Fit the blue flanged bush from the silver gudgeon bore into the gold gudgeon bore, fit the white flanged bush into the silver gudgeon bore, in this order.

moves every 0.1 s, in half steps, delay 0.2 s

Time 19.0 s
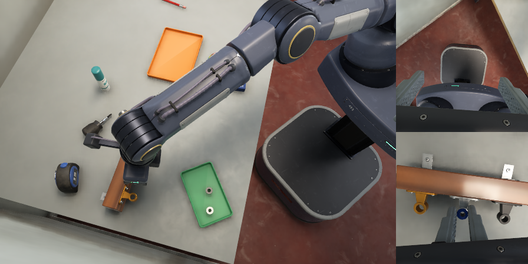C567 R469669290483599501501500600016e540599338 L588596284501600500436500577110e667537284

R502496501 Le498492499
L502496501
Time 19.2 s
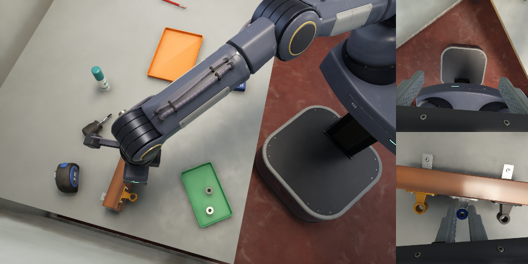C567 R469670290483599501501500600016e539598338 L588593284500600500436500577110e667534284

hold
hold
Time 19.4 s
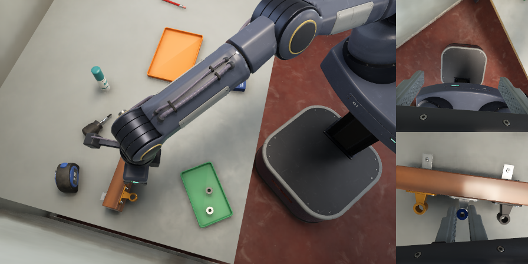C567 R469670290483599500501500600016e539597338 L589592284500600500436500577110e667533284

hold
R506498502501486498503
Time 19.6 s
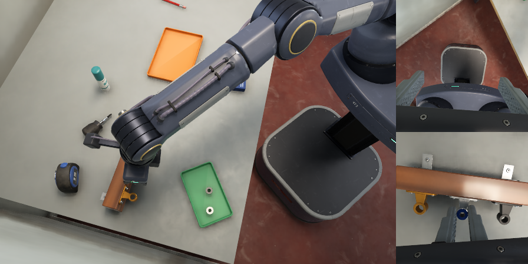C567 R469670290483599500501500600016e539597338 L588592284500600500436500577110e667533284

R510498503502472494500
R511498504502466492500
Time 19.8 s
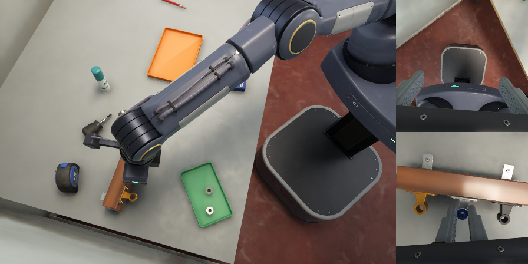C567 R469669290483599500500500600016e539597338 L588592284500600500436500577110e667533284

R510500501500464492500
R510502503500464492500
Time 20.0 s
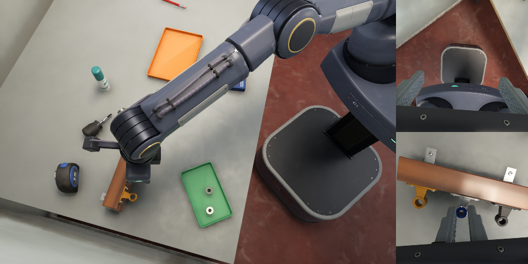C567 R470669291486599499487499599018e539597339 L588592284500600500436500577110e667533284

R510502503503464490500
R510500503503466490500
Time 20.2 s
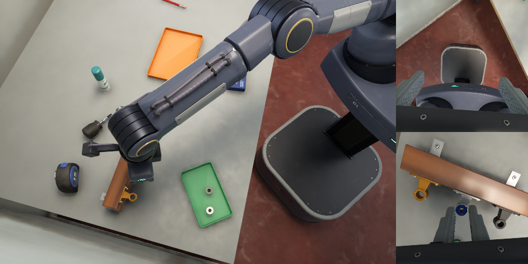C567 R470670291489599498474499596019e538598340 L588592284500600500436500577110e667533284

R508500502502470494500
R506498502501482496500
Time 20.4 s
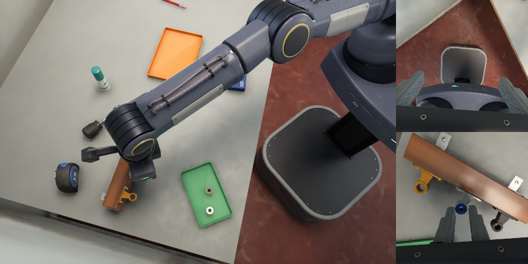C567 R471670291493600498461499592019e538601339 L588592284500600500436500577110e667533284

hold
hold
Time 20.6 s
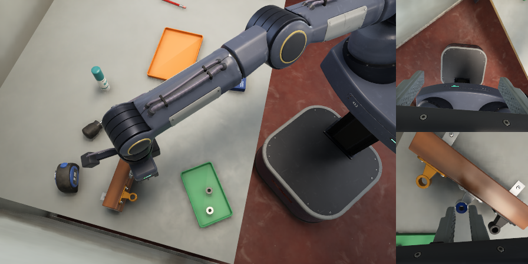C567 R471670291495600497452500588019e538604338 L588592284500600500436500577110e667533284

hold
R503500503
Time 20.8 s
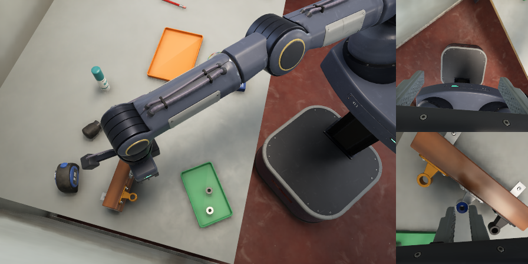C567 R471670291496600498451500587019e538608337 L588592284500600500436500577110e667533284

R503504503
R503506503
R504506501
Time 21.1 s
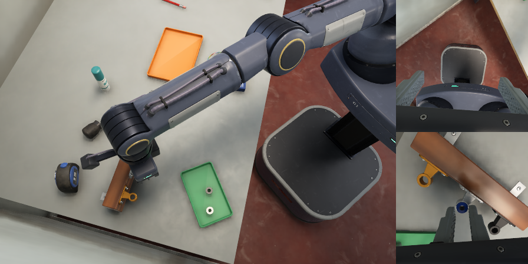C567 R471670291496600498451500587019e538608337 L588592284500600500436500577110e667533284

hold
hold
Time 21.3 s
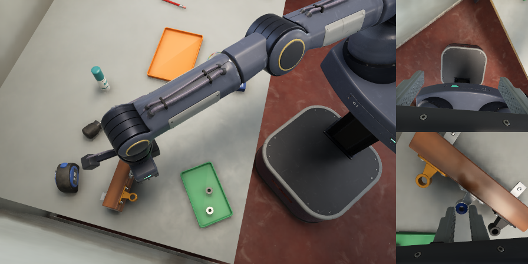C567 R471671291496600498451500587019e538608337 L588592284500600500436500577110e667533284

hold
hold
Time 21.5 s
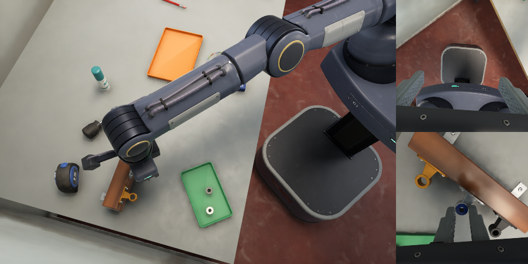C567 R471672291496600498451500587019e538609337 L588592284500600500436500577110e667533284

hold
hold
R505500504
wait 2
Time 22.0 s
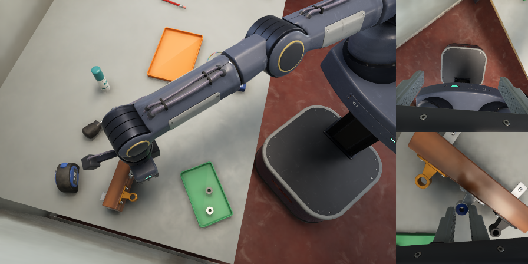C567 R471672291496600498451500587019e538609337 L588592284500600500436500577110e667533284

hold
R504500501500500500497
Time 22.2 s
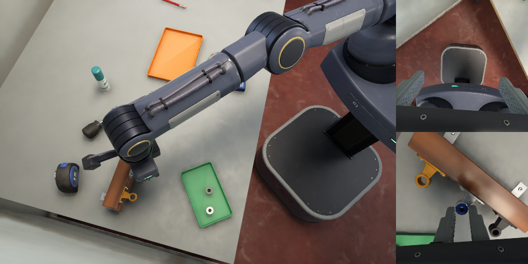C567 R471672291496600498451500587020e538607338 L588592284500600500436500577110e667533284

hold
hold
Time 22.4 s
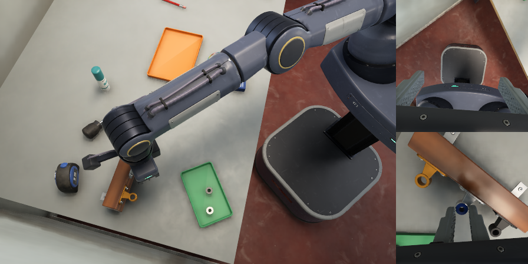C567 R471672291496600498451500587020e538607338 L588592284500600500436500577110e667533284

hold
R504500501500500500497
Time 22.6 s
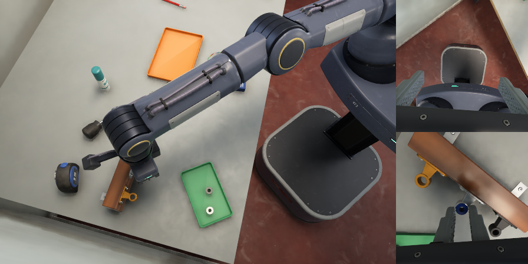C567 R471672291496600498451500587018e538608337 L588592284500600500436500577110e667533284

hold
hold
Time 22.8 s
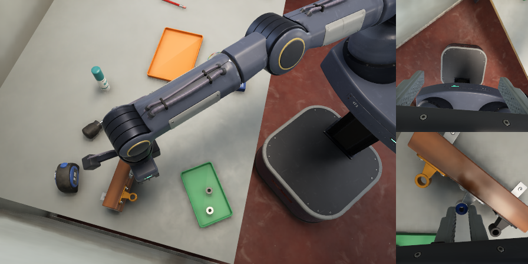C567 R471672291496600498451500587018e538608337 L588592284500600500436500577110e667533284

R504500501500500500496
R504500501500500500508
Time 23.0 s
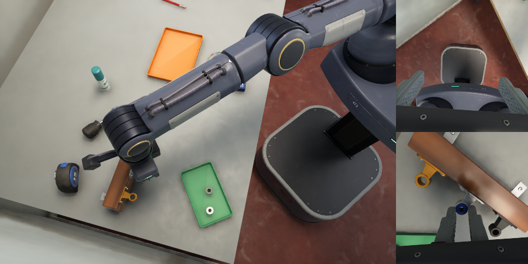C567 R471672291496600498451500587017e538608337 L588592284500600500436500577110e667533284

hold
hold
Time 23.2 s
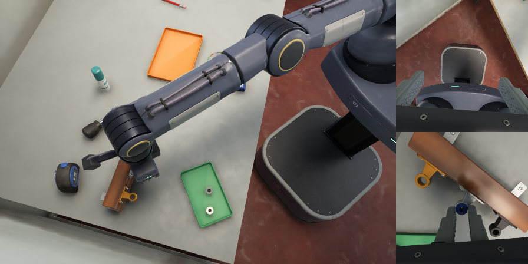C567 R471672291496600498451500587017e538608337 L588592284500600500436500577110e667533284

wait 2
R503496503
R504492501
R504486501
R504484501
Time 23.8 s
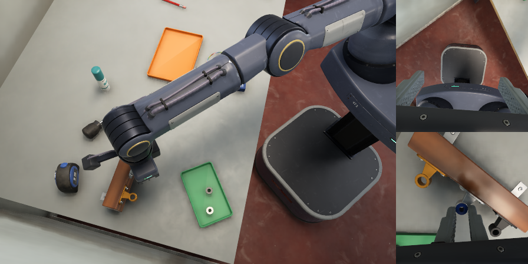C567 R471672291496600498451500587018e538609337 L588592284500600500436500577110e667533284

hold
hold
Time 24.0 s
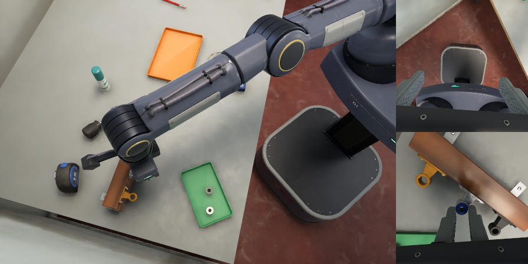C567 R471671291496600498451500587018e538608337 L588592284501600500436500577110e667533284

hold
R503490503
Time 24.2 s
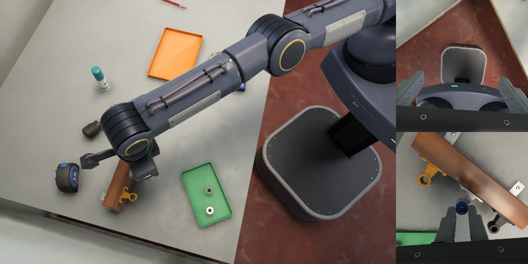C567 R471669291496600498451500587018e538608337 L588592284500600500436500577110e667533284

R506480500
R520472490499506502500
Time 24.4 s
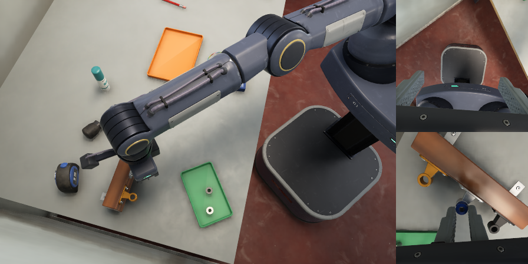C567 R471669291496600498451500587018e538608337 L588592284500600500436500577110e667533284

R536476480499516502500
R550502467500526500500
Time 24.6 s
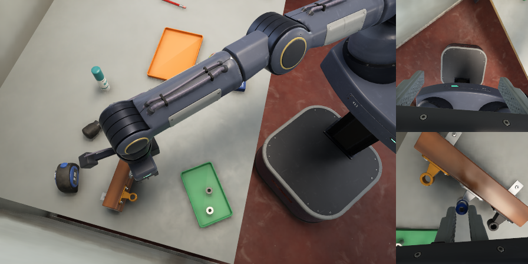C567 R472667290496600498451500587018e539607337 L588592284501600500436500577110e667533284

R557540459498534499500
R541566471500538500500
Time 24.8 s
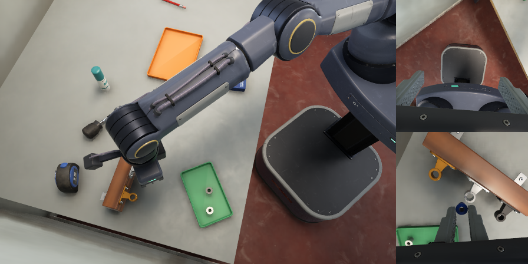C567 R476665288495600498458500591018e539598338 L589592284500600500436500577110e667533284

R516568490500538500500
R504558499498532499500
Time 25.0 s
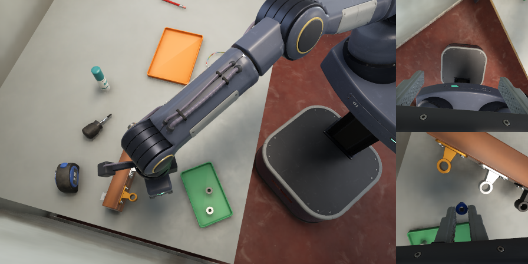C567 R482671283495600499471500596018e541595337 L588592284500600500436500577110e667533284

R501538503498522499500
R501520503500512500500
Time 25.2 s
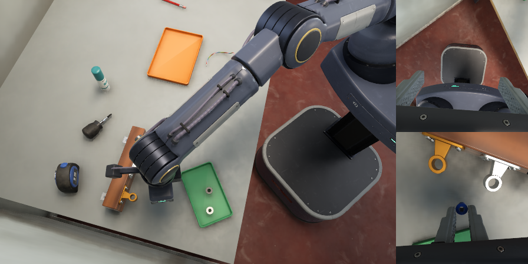C567 R483679282495600500485500599018e541599335 L588592284500600500436500577110e667533284

R502510501
hold
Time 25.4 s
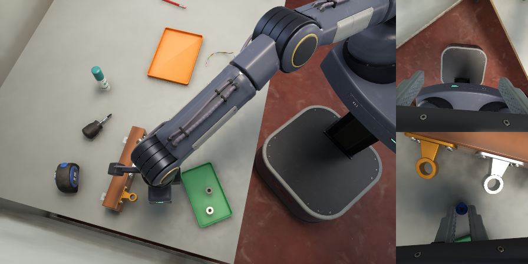C567 R483682283495600499492500600018e541601335 L588592284500600500436500577110e667533284

hold
hold
